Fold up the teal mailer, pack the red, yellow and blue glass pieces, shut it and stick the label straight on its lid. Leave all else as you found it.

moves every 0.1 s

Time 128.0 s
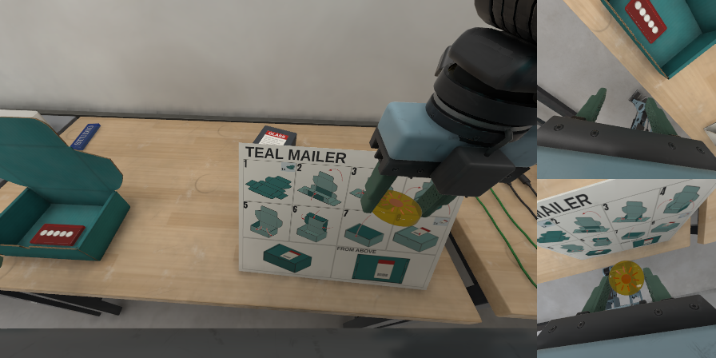C550 R538559286500600500600500491057e615515278 L378591274500600500586500550068e356549201 E500550

B502538488
B502538487
B502538487
B501539487
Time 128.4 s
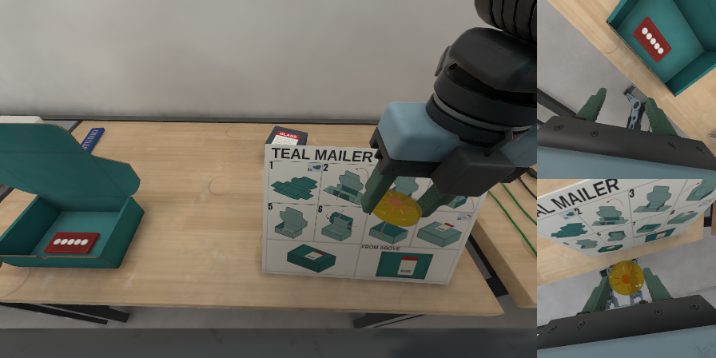C550 R538559286500600500600500491057e615515278 L378591274500600500586500550068e356549201 E500550

B501540487
B502541487
B502541487
B502541486
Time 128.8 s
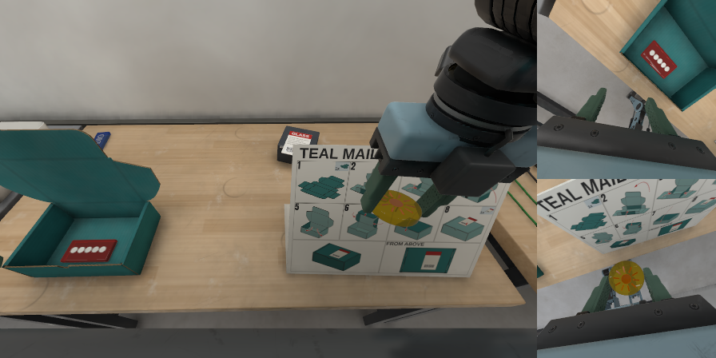C550 R538559286500600500600500491057e616515278 L378591274500600500586500550068e356549201 E500550

B502541486
B502541486
B502541487
B502541487
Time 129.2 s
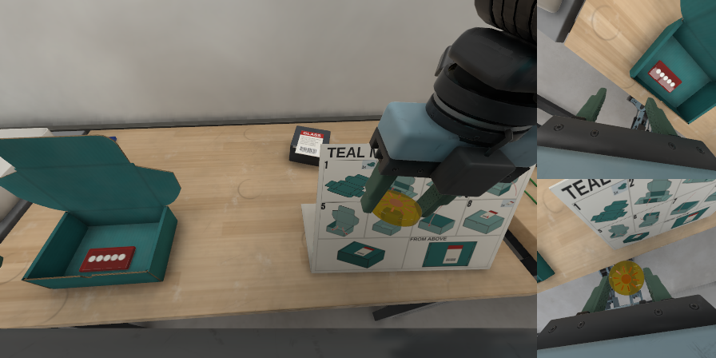C550 R538559286500600500600500491057e616515278 L378591274500600500586500550068e356549201 E500550

B502541487
B502541486
B502541486
B502540487
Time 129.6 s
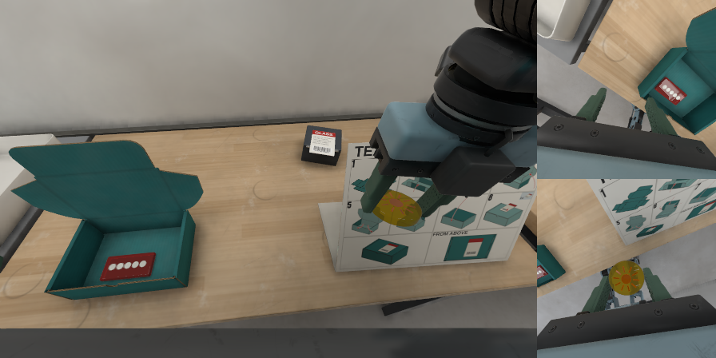C550 R538559286500600500600500491057e616515278 L378591274500600500586500550068e356549201 E500550

B502539487
B502539487
B502539487
B501538488
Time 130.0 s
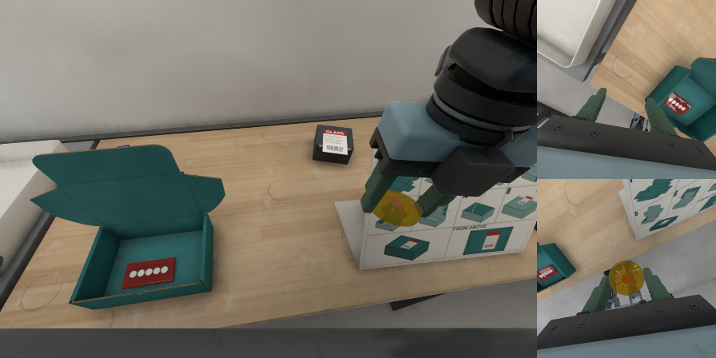C550 R538559286500600500600500491057e615515278 L378591274500600500586500550068e356549201 E500550

B501537488
B502536488
B502535488
B502534488
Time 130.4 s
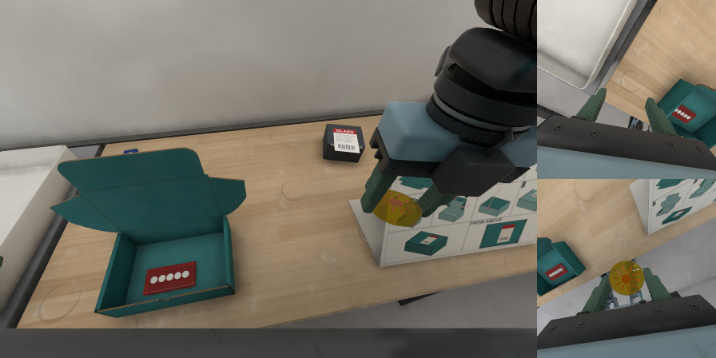C550 R538559286500600500600500491057e615515278 L378591274500600500586500550068e356549201 E500550

B501533489
B501532490
B501531490
B501529490
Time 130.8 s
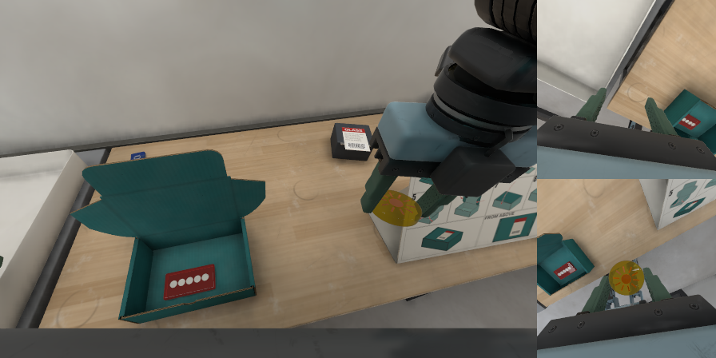C550 R538559286500600500600500491057e615515278 L378591274500600500586500550068e355549201 E500550

B501528490
R500500500 B502527491
B501526492
B501524492
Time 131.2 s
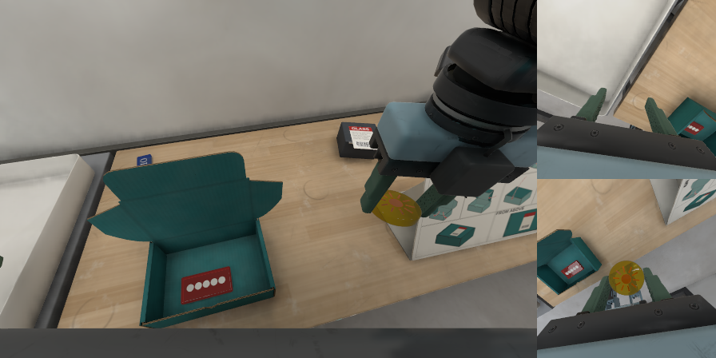C550 R538559286500600500600500491057e615515277 L378591274500600500586500550068e355549201 E500550

B501523492
B501521493
B501519494
B501517494
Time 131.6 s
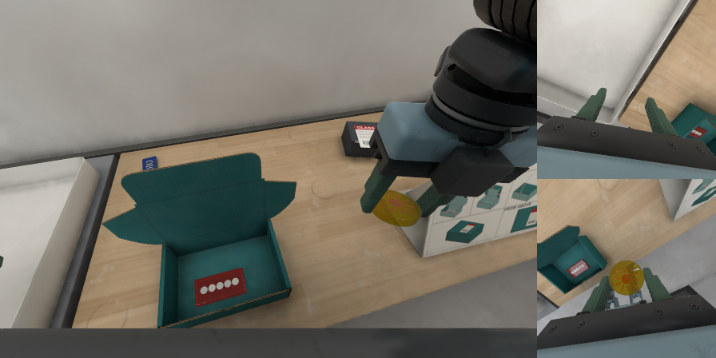C550 R538559286500600500600500491057e615515277 L378591274500600500586500550068e355549202 E500550

B500516495
B500515496
B500513496
B501511496
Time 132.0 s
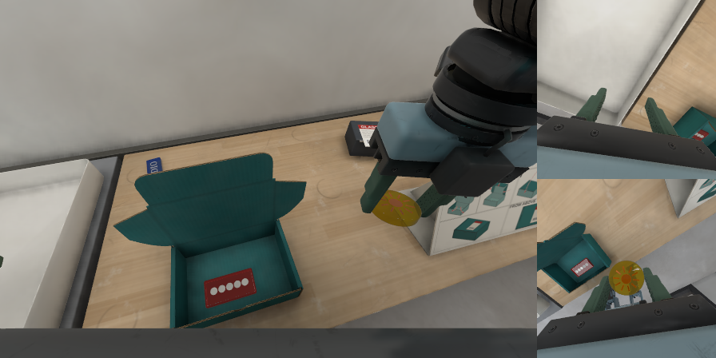C550 R538559286500600500600500491057e614515278 L378591274500600500586500550068e355549202 E500550

B501509497
B500507498
B500505498
B500503499
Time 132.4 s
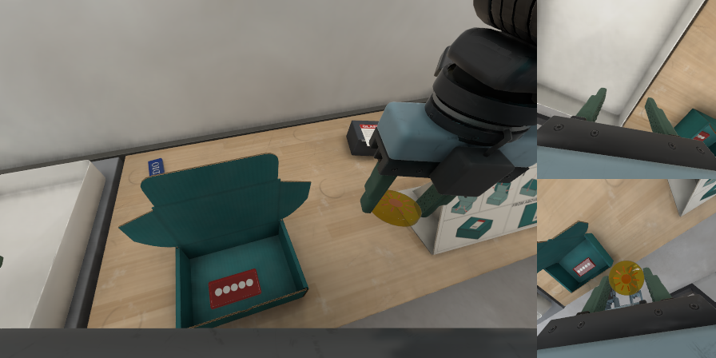C550 R538559286500600500600500491057e614515277 L378591274500600500586500550068e354549202 E500550

hold
hold
hold
hold
hold
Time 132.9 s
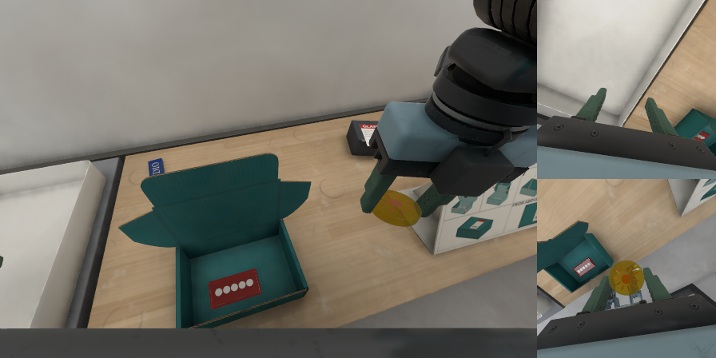C550 R538559286500600500600500491057e614515277 L378591274500600500586500550068e354549202 E500550

R482518505503496500500 L508507524500501500500
R465536509506492501500 L517513548500502500500
R458545512507490501500 L521517560
R457544512507490501500e461514529 L521517559500502500500
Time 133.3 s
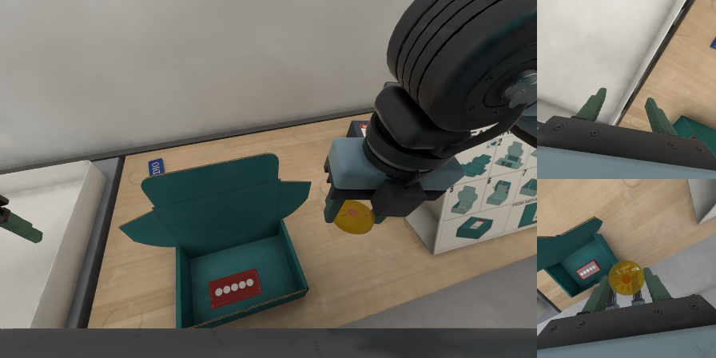C550 R527571289499600507600501500057e604519286 L384596290500600500587500549068e352545220 E500550

R458544510507490501500e459514526 L522516557
R457544510507490501500e457516524 L522516557501502500500e512493562
R457544511507490501500 L522516558501502500500
R457543512508490502500 L521515560501502500500
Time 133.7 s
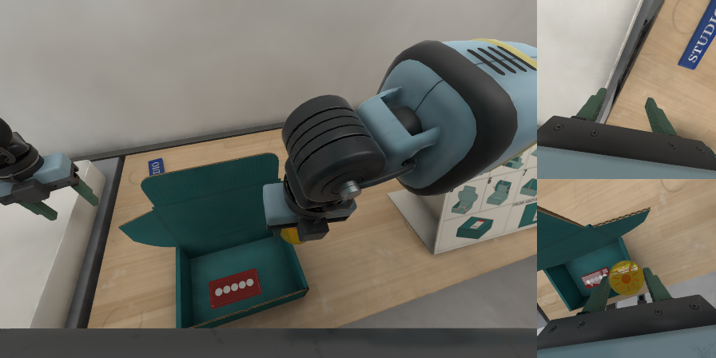C550 R508589294497599517599500515057e585526297 L393602315500600500589500546068e357542247 E500550

R457544511507490502500 L521517558500502500500
R460540509507491501500 L522516558501502500500
R475525506505494501500 L521516558501502500500
R491509502 L521516558501502500500e540506549
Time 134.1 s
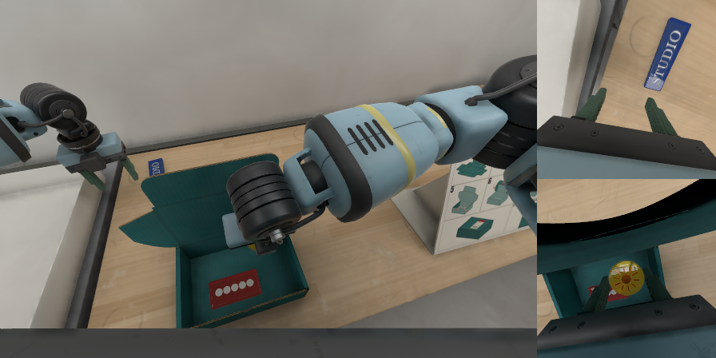C550 R493605297493597525596500527057e570535301 L402610340500600499590500543068e370544271 E500550

L522514556501502500500e545505547
L520514552501502500500
L513510535
L505504515501501500500
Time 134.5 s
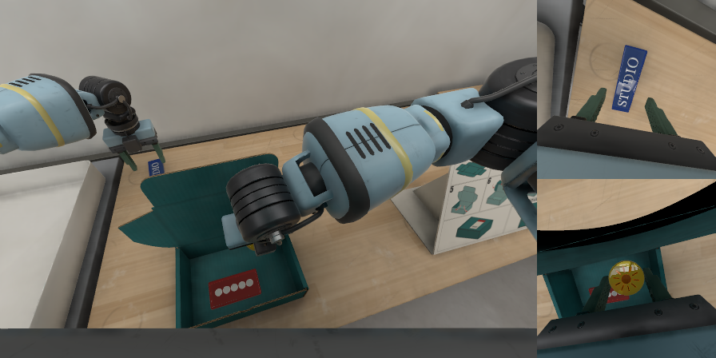C550 R493605297492597525596500528057e570535301 L409616360500600499591500541068e388547287 E500550

R499500499
hold
hold
hold
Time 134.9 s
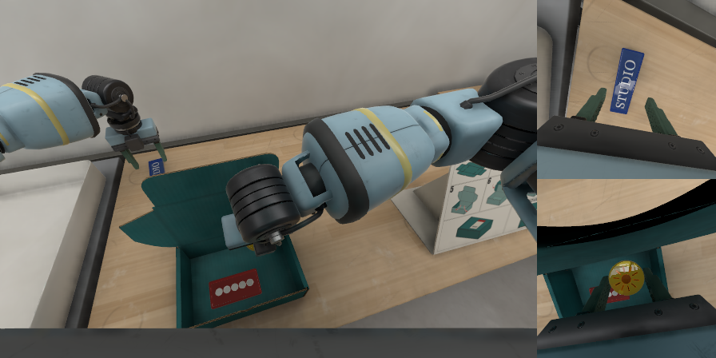C550 R493606298493596525596500527057e570536301 L410616361500600500591500541068e389547288 E500550

R500517500 L498517498
R499534499500499499500 L497532497500501500500
R499543499 L498534497
R500540501500500500500e495520501 L500524500
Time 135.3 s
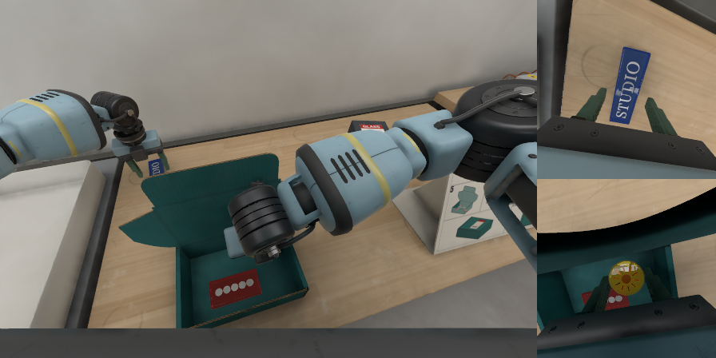C550 R493617297493597525596499528057e568543302 L409626360500600500592500540068e389552288 E500550

R501532500e496517500 L500516500
R500521500 L500510500
R500513500 L500504500
R500508500
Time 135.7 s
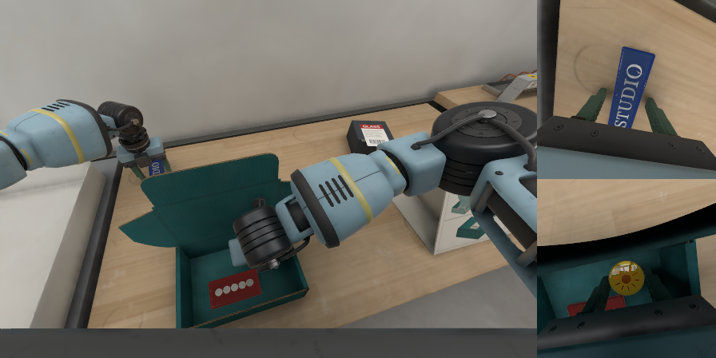C550 R493628297493597525596500528057e566549302 L409631360500600500592500540068e390554288 E500550

R500504500
hold
hold
R500499500500500500513 L500500500500500500496
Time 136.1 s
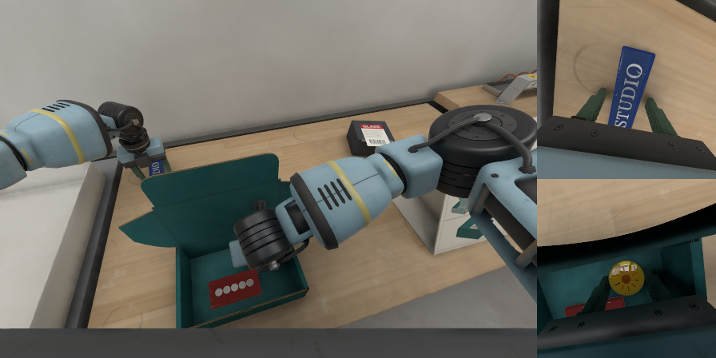C550 R493629297493597525596500528057e566550302 L409631360500600500592500540068e390554288 E500550

hold
L500500500500500500496
L500500500500500500496
hold
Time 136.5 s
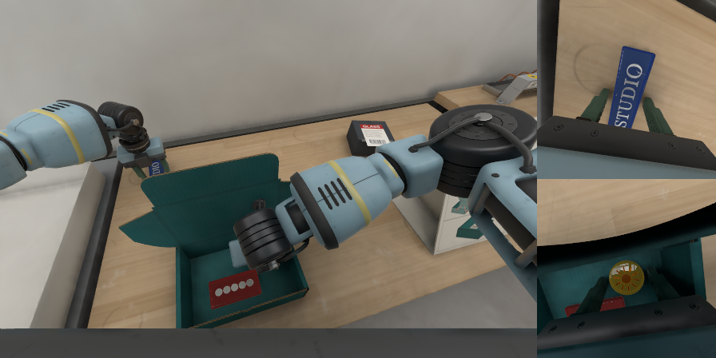C550 R493629297493597525596500528070e566549302 L409631360500600500592500540060e390554288 E500550

L500500500500500500496
hold
L500500500500500500496
hold
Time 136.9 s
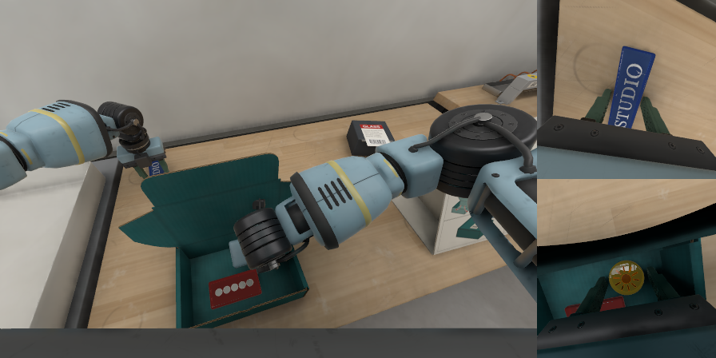C550 R493629297493597525596500528070e566549302 L409631360500600500592500540052e390554288 E500550

L500500500500500500496
hold
L500500500500500500496
hold
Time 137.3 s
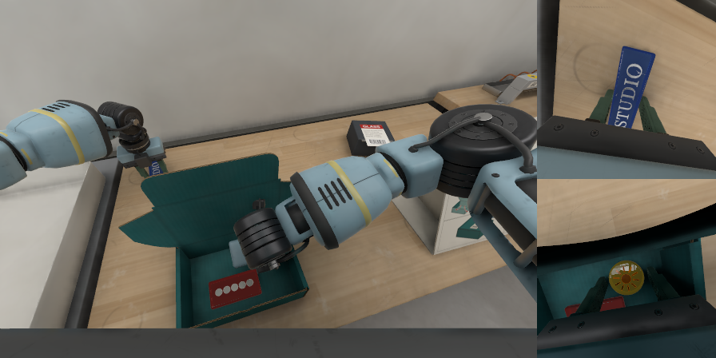C550 R493629297493597525596500528070e566549302 L409631360500600500592500540045e390554288 E500550

L500500500500500500496
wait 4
R500479500 L500491500
R500457500 L499480498500498500500
R500447500 L497469487500487500500
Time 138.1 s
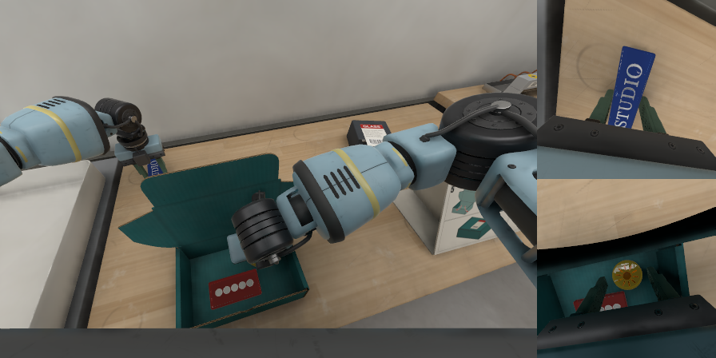C550 R493620297493597525596500528070e568544302 L409627359500600500591500541045e389552287 E500550

R504450498500502500497 L495466473500476500500
R522459492498510501497 L494464466500471500500
R542469487496518502500e540480491 L494464465499470500500
R553474489495524503500 L495464466499470500500
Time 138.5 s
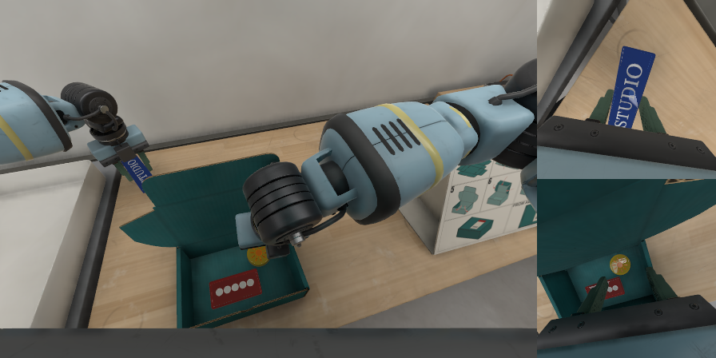C550 R502602295495597523599502515067e578533300 L407613347500600500569500573045e376544277 E500550

R554473493495526504497 L496464466500470500500
R550473499495528504500 L495465465500470499500
R544474506495528503500 L494465466500470499500e480487472
R537475515494528503500e538490477 L494465466499470500500e483487473
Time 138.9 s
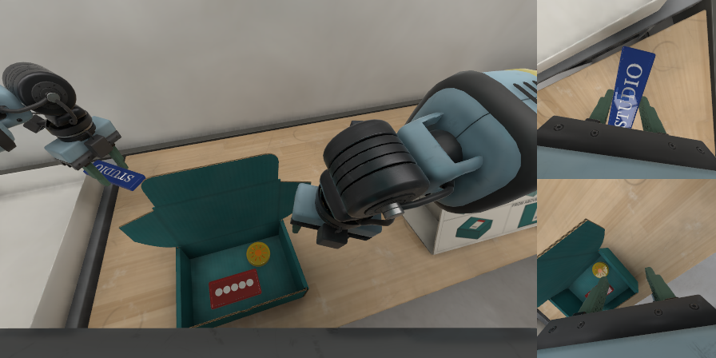C550 R523590294497598518596508475064e601529291 L404597332500600501531499595045e366538265 E500550

R530476524494528503495e529490480 L494467468499472500500e485490474
R525476534495528503500 L497478481500482500500
R522478541495528503500 L499493493
R519479546495528504500
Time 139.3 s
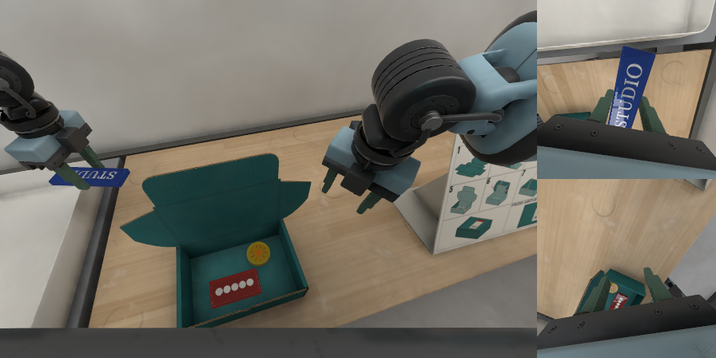C550 R534580308497599511577509437059e610526284 L403589324500600500504500600045e362536258 E500550

R517480549495528504496
R514482549495528503500e492494504
R510483548495528503497
R505484550496528503500
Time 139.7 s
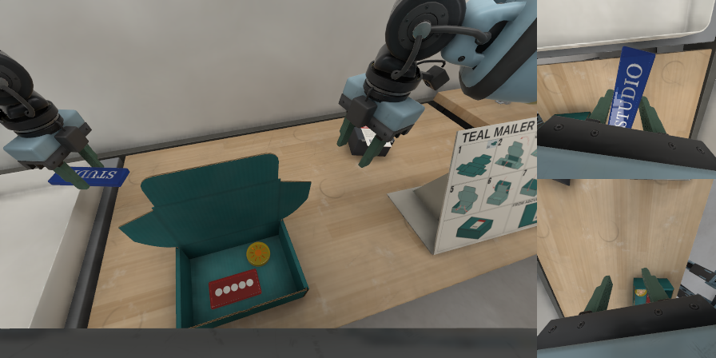C550 R541572328495600504544506410052e608524285 L403588324500600500504500600045e362536258 E500550

R501485552496527504500
R497487552496527504500
R494489551496525503500
R495493533498516502500
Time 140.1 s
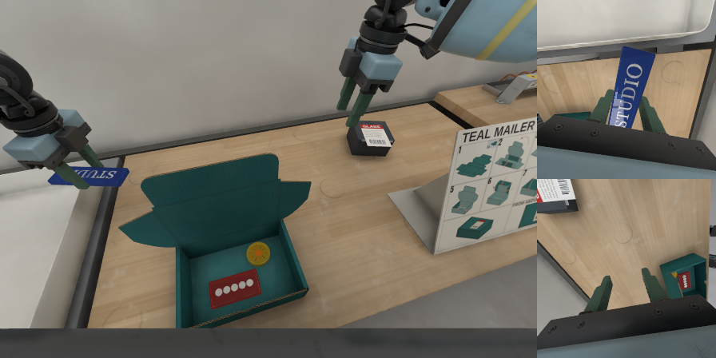C550 R540565350490599500505500400052e594523293 L403588324500600500504500600045e362536258 E500550

R498498512500506500497
R500500501501501500497 L500499499
hold
hold
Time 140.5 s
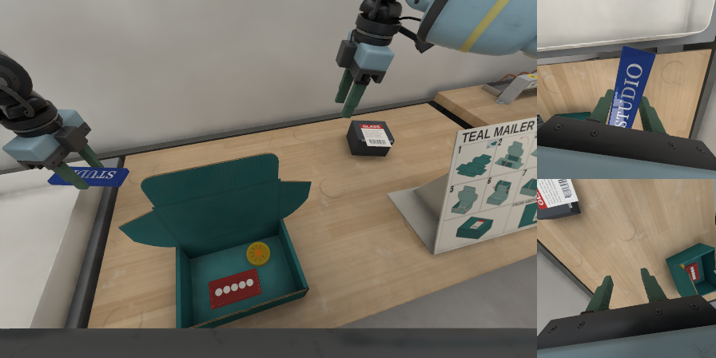C550 R540565353489599500499500400049e592523294 L402588324500600500504500600045e362536258 E500550

hold
B497499502
B488496510
B475491522
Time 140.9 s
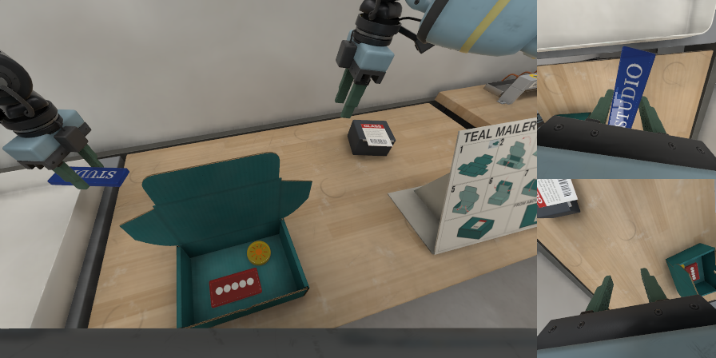C550 R540565353489599500500500400049e592523292 L403589323500600499504501600045e362536257 E500550

B462487533
B452483542
B446480547
B443479550
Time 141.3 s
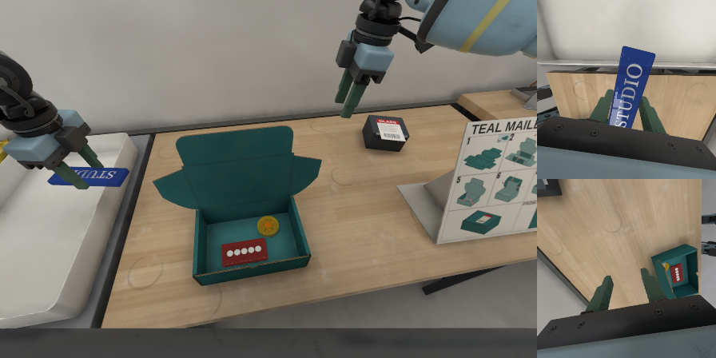C550 R540565353489599500500500400049e592523294 L403589324500600500504500600045e363536258 E500550

B445480548
B450481544
B458485537
B469489527
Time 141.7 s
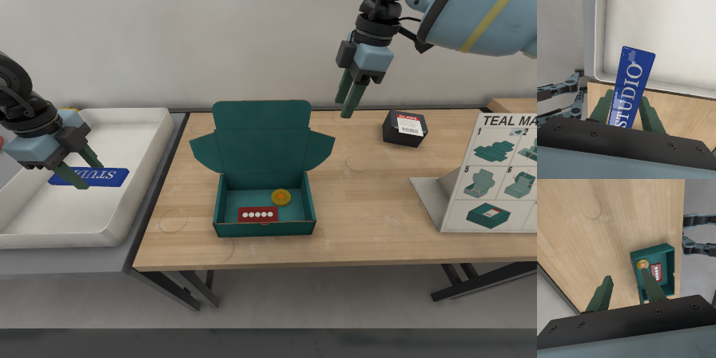C550 R539565354489599500500500400049e592523295 L402588324500600500504500600045e362536259 E500550

B483494515
hold
hold
hold
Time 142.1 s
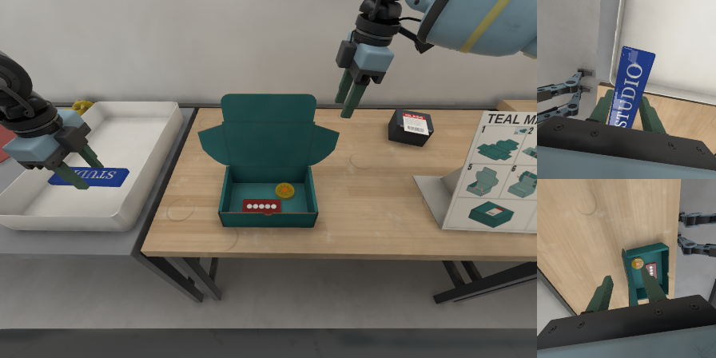C550 R540565353489599500500500400049e592523293 L403588323500600500504500600045e362536258 E500550

hold
hold
hold
hold
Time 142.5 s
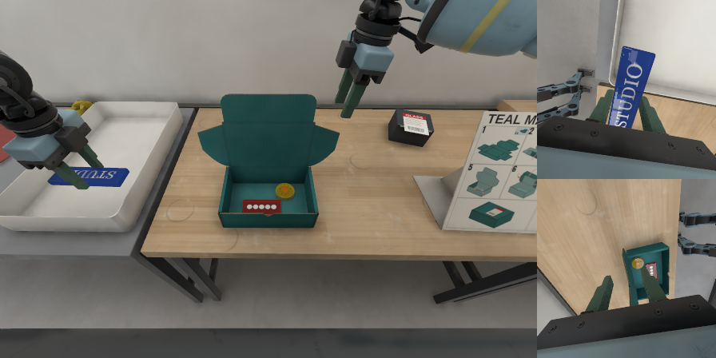C550 R539565353489599500500500400049e592523294 L403588324500600500504500600045e362536258 E500550

hold
hold
hold
L525504501
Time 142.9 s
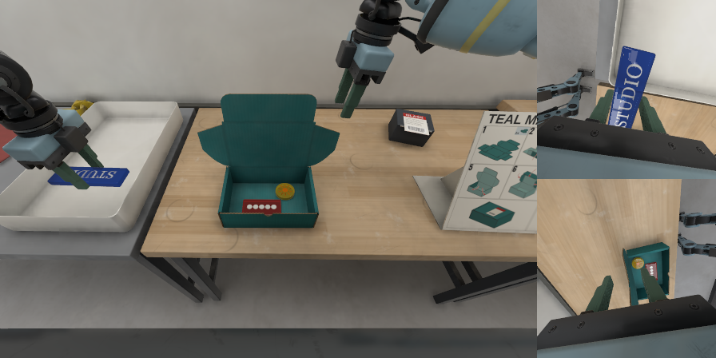C550 R539565353489599500500500400049e592523294 L403588324500600500504500600045e362536258 E500550

L550509503500499500500
L562511504
L562511504e526498535
L561511503500499500500e529498535
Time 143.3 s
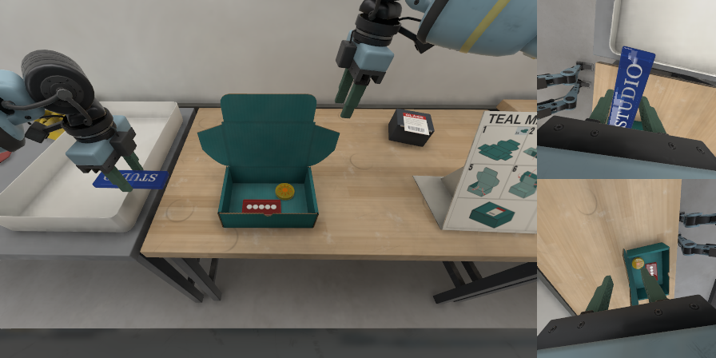C550 R539565353489599500500500400049e592523294 L426593325500600500503500600045e371536271 E500550

L559510503e534497535
L560511503
L561511504501499499500
L560513503
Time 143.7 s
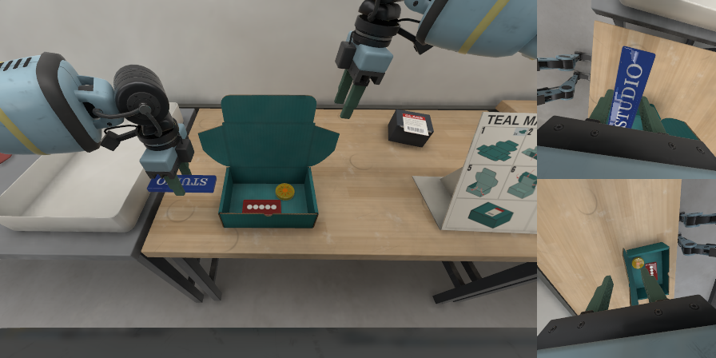C550 R539566354489599500500500400049e592523294 L452599327500600500502500600045e387537287 E500550

L560510504
L559510503500499500500e548503525
L560510503e551504522
L560510504e555505519
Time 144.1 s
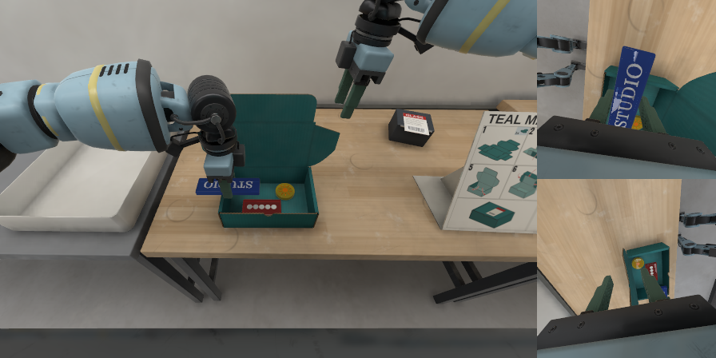C550 R540565353489599500500500400049e592523294 L478603328500600499500501600045e408538298 E500550

L556510503e550506513
L534506501
L511501501
L499499501
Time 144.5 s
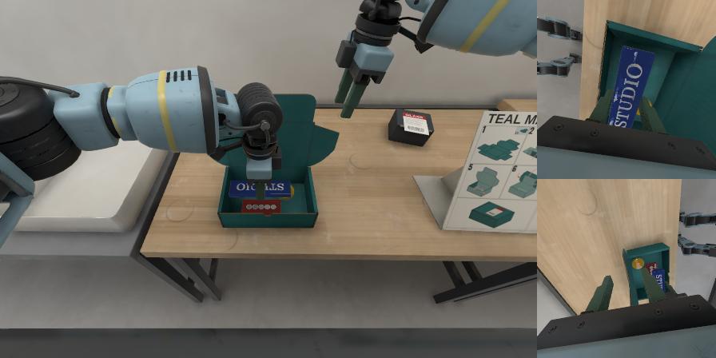C550 R539565353489599500500500400049e592523294 L494606329500600500500500600045e423540301 E500550

hold
L499500500500499500500
hold
L500507500
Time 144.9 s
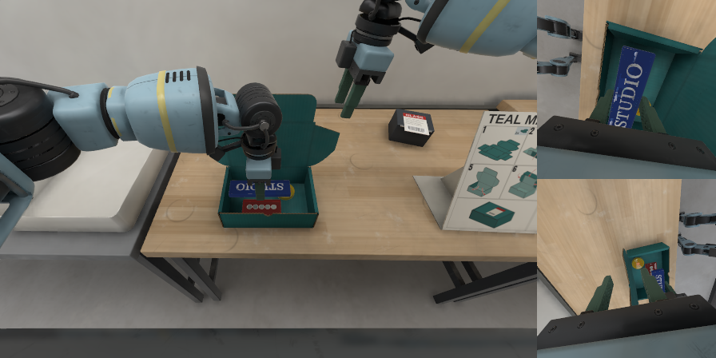C550 R539565353489599500500500400049e592523294 L493606329500600500499500600045e422540301 E500550

L500521502
L500533502
L500536501
L500531501
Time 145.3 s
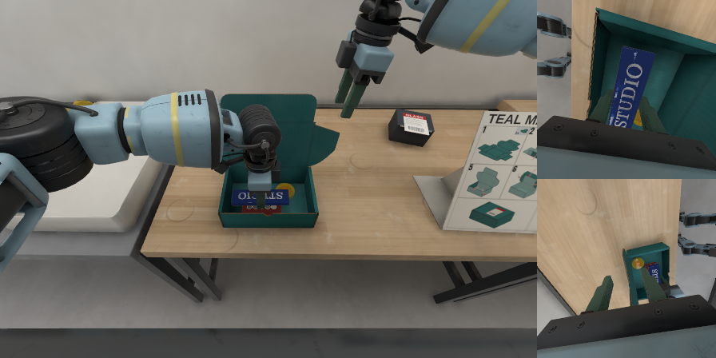C550 R539565353489599500500500400049e592523294 L494618329500600500499500600045e424547301 E500550

L500524500
L500516500
L500510500
L500506500500500500513
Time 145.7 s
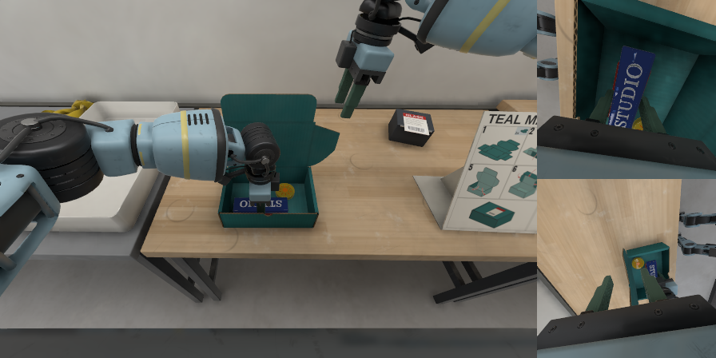C550 R539565353489599500500500400049e592523294 L494627330500600500499500600045e425552301 E500550

hold
hold
hold
hold
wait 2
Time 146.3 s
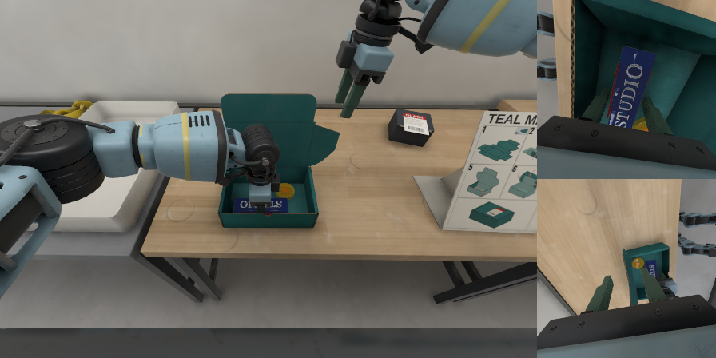C550 R539565353489599500500500400049e592523294 L494627329500600500499500600058e425552301 E500550

R500514501 L500481500
R501527502 L500461500
R502522501 L500453500
L499454499e494473499
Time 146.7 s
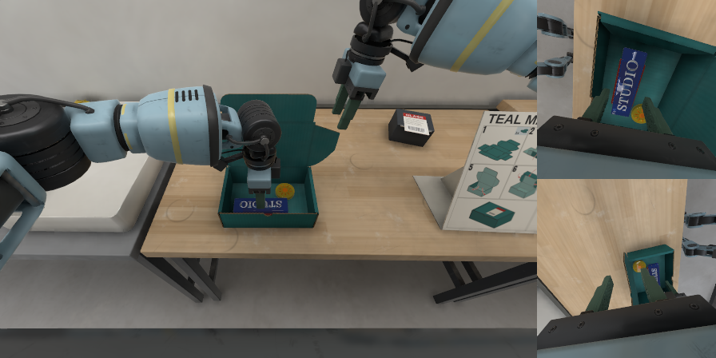C550 R540573354489599500500500400049e593527294 L493612329500600500499500600058e423545301 E500550

L492451498e488472497
R499499500 L485450497500500500500e483472495
L481451499e480474493
L479452502500500499500e480476492
